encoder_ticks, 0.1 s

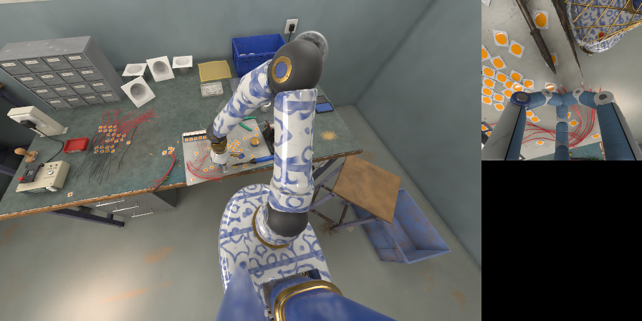R joints 14 34 44 130 -46 32 -62, 373 142 787, 0 1 -100, -61 79 1, 0, tips 0 -5 133, 6 4 133, -6 4 134. Torso joints 474. Base. Camera 4 137 1480, 48 -11 -87, -22 -98 0
2210,2436,2550,3532,1524,2416,1344,0,0,-5,133,6,4,133,-6,4,134,474,0,0,2048

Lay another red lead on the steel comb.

2194,2441,2535,3538,1509,2402,1363,0,0,-1,130,1,0,129,1,-1,129,474,0,0,2048
